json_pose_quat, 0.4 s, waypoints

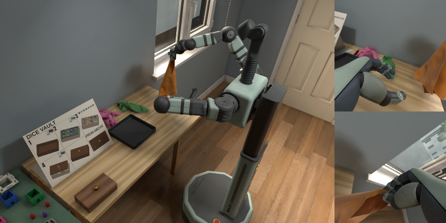R 586 -104 360, 14 -9 -99, 80 -57 17, 0, tips 13 36 103, 17 48 105, 3 46 105, -11 43 102. L 445 38 186, 56 -66 -50, -77 -64 -1, 39, tips 12 -14 105, 20 -65 105, 5 -65 105, -9 -34 56. Base. Camera -263 1276 1194, 41 -67 -62, -82 -57 8
{"right": {"position": [0.586, -0.104, 0.360], "rotation": [0.073, 0.885, 0.458, 0.040], "gripper": 0.000, "thumb": [0.013, 0.036, 0.103], "index": [0.017, 0.048, 0.105], "middle": [0.003, 0.046, 0.105], "ring": [-0.011, 0.043, 0.102]}, "left": {"position": [0.445, 0.038, 0.186], "rotation": [0.210, 0.784, -0.368, 0.454], "gripper": 0.039, "thumb": [0.012, -0.014, 0.105], "index": [0.020, -0.065, 0.105], "middle": [0.005, -0.065, 0.105], "ring": [-0.009, -0.034, 0.056]}, "base": [0.000, 0.000, 0.000]}

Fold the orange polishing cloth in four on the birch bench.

{"right": {"thumb": [0.015, 0.047, 0.098], "index": [0.017, 0.038, 0.101], "middle": [0.004, 0.043, 0.103]}, "left": {"thumb": [0.013, -0.013, 0.105], "ring": [-0.009, -0.034, 0.055]}}
